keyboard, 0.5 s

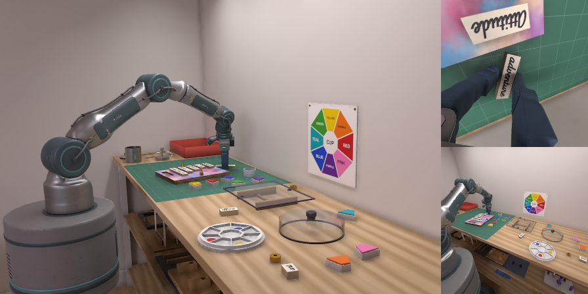R 9 387 1870, 1 93 38, 3 -38 93, 30. Base. Camera 414, -1 16 99, 100 3 0

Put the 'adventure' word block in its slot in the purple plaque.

> d1 s1 x15
